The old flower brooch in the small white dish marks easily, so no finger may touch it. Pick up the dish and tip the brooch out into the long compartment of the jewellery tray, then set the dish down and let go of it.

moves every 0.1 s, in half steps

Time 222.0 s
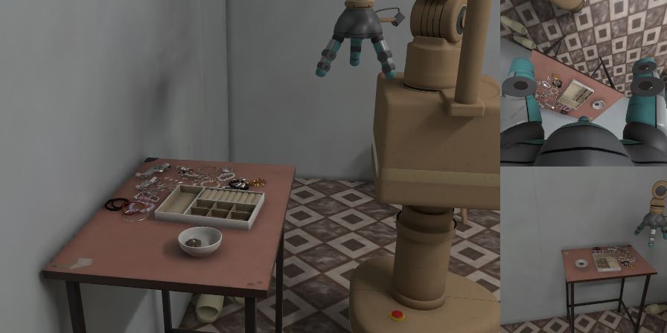C522 R556561537500600500484500401133t500420620i570540620m430540620e617456606

hold
R487504488501494502500t500504500i497498500m503498500
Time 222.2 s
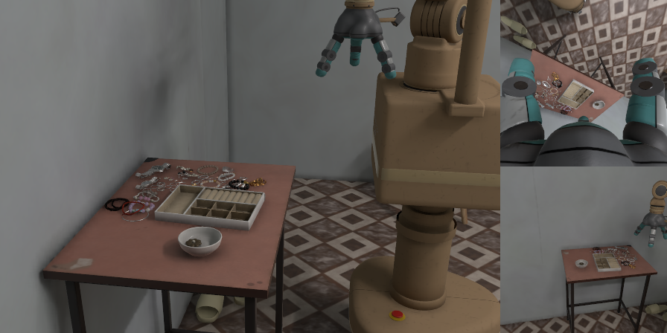C522 R556561537500600500484500401133t500420620i569540620m431540620e617456606

R467514470502484504500t500507500i494496500m506496500
R438526444502470504500t500510500i492495500m508495500
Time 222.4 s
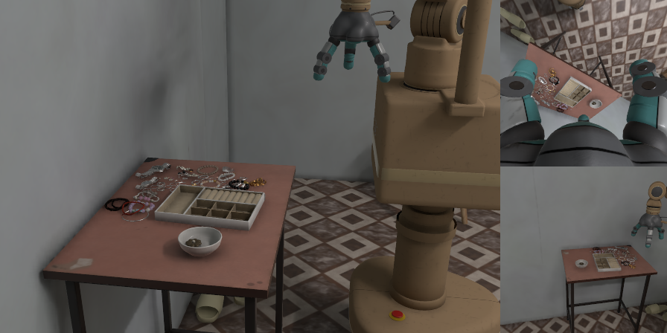C522 R552563533498600501491501400129t500425620i565537620m435537620e614456602

R418534425503460505500t500510499i491495499m509495499
R406540415504454509500t500511499i491495499m509495499
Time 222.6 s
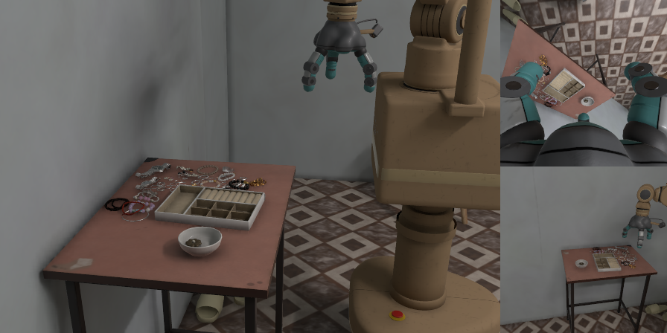C522 R543567525496600502507502400116t500432620i559534620m441534620e607459594

R404542411504450509500t500511500i491495500m509495500
R404546411506448508500t500511500i491495500m509495500
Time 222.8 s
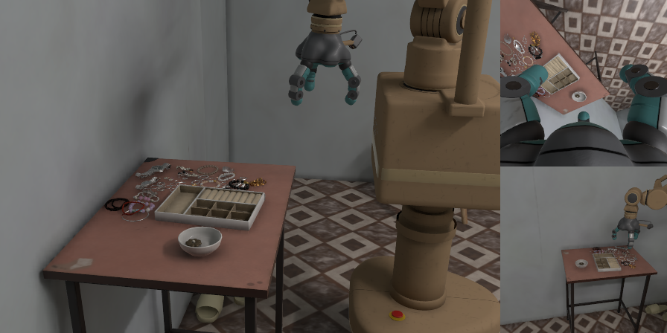C522 R533572516493600503525504403104t500438620i554531620m446531620e599464585

R403548414506448508500t500511500i490494500m510494500
R406550415507448510500t500511500i490494500m510494500
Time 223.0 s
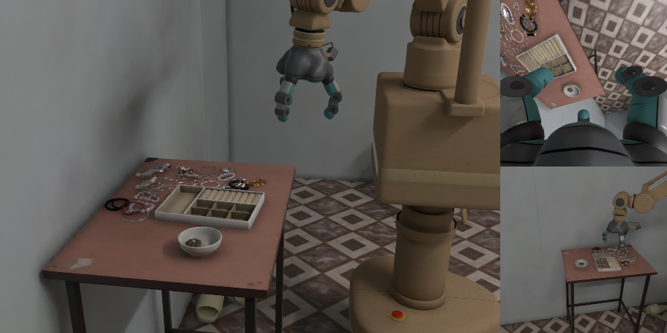C522 R522577507490599504542508410091t500445620i549528620m451528620e591470576

R406552415507448510500t500512500i490494500m510494500
R408558414509446509500t500512500i490494500m510494500
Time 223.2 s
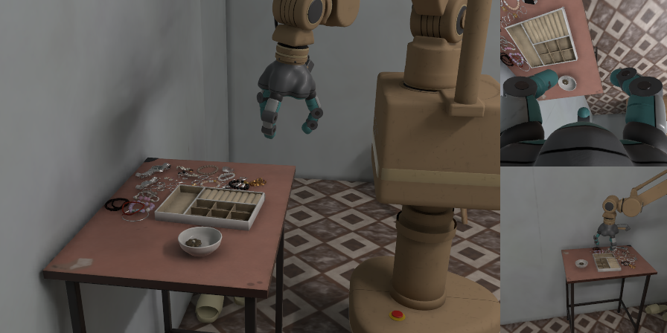C522 R513582498487599505558512419078t500452620i543525620m457525620e584478568

R409562416511444508500t500512500i490494500m510494500
R411566419513444509500t500512500i489494500m511494500
